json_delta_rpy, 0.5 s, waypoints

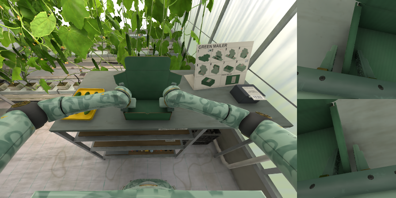R 523 -121 26, 45 -8 -89, -2 -100 8, 30. L 523 128 27, 47 7 -88, -1 -100 -8, 40. Base. Head 0 49. Camera 151 0 512, 66 0 -75, 0 -100 0

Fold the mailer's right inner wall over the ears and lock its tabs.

{"right": {"position": {"x": -6.7, "y": 0.3, "z": 32.4}, "rotation": {"roll": -0.5, "pitch": -1.1, "yaw": 0.0}, "grip": 0.36}, "left": {"position": {"x": -7.2, "y": 2.2, "z": 29.9}, "rotation": {"roll": 0.0, "pitch": -1.0, "yaw": 0.1}}}
